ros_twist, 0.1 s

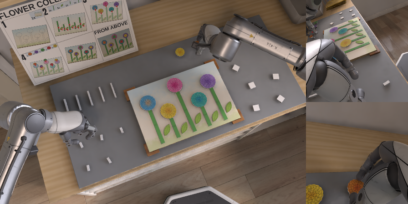R 774 -111 37, 11 26 -96, 92 -40 0, 14, tips 16 29 122, 18 72 124, 7 47 74, -11 45 66. L 485 362 149, -28 -5 -96, -18 98 0, 9, tips 17 -33 122, 18 -69 124, 7 -47 80, -11 -43 71. Base. Camera 250 194 1089, 31 -7 -95, -24 -97 0

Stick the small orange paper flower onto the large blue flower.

right_twist: {linear: {x: -0.055, y: 0.076, z: 0.075}, angular: {x: 0.00, y: 0.00, z: 0.00}}
right_gripper: {position: 0.000}
right_thumb: {thumb_x: 0.000, thumb_y: 0.000, thumb_z: 0.000}
right_index: {index_x: 0.000, index_y: 0.000, index_z: 0.000}
right_middle: {middle_x: 0.000, middle_y: 0.000, middle_z: 0.000}
right_ring: {ring_x: 0.000, ring_y: 0.000, ring_z: 0.000}
left_twist: {linear: {x: 0.000, y: 0.000, z: 0.000}, angular: {x: 0.00, y: 0.00, z: 0.00}}
left_gripper: {position: 0.009}
left_thumb: {thumb_x: 0.000, thumb_y: 0.000, thumb_z: 0.000}
left_index: {index_x: 0.000, index_y: 0.000, index_z: 0.000}
left_middle: {middle_x: 0.000, middle_y: 0.000, middle_z: 0.000}
left_ring: {ring_x: 0.000, ring_y: 0.000, ring_z: 0.000}
cmd_vel: {linear: {x: 0.000, y: 0.000}, angular: {z: 0.00}}
